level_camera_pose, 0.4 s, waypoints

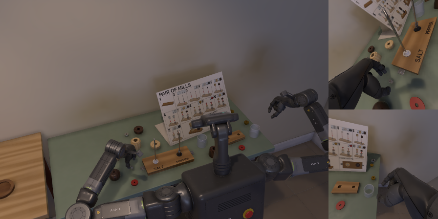R 535 988 1174, -39 92 -2, -6 0 100, 16, tips 15 25 124, 15 69 125, 6 44 74, -10 40 66, -21 39 59. L -188 1110 966, 0 100 0, -23 0 -97, 41, tips 15 -19 125, 24 -74 126, 6 -75 125, -10 -40 66, -21 -39 60. Base. Camera 1164, -1 63 78, 100 2 0
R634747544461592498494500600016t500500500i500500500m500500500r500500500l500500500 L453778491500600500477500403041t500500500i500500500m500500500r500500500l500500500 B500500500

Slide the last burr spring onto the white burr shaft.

R634747544461592498494500600015l500500499 L453786491500600500477500403023t500491500i500512500m500508500
